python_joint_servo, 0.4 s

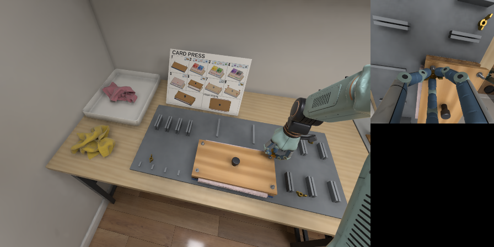R joints 6 30 108 1 35 -166, 461 -51 104, -1 0 -100, -94 35 0, 12, tips 0 -11 147, 12 7 147, -14 8 147. Torso joints 293. Base. Camera 44 227 738, 60 14 -79, 23 -97 0
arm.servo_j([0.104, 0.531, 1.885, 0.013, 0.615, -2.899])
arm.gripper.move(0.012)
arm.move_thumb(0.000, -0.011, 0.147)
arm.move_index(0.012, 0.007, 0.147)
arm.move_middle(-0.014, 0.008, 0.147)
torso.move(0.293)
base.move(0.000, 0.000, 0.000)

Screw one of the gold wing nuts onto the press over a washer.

arm.servo_j([0.103, 0.551, 1.887, 0.013, 0.593, -2.898])
arm.gripper.move(0.000)
arm.move_thumb(0.000, -0.005, 0.143)
arm.move_index(0.003, 0.003, 0.142)
arm.move_middle(-0.004, 0.003, 0.142)
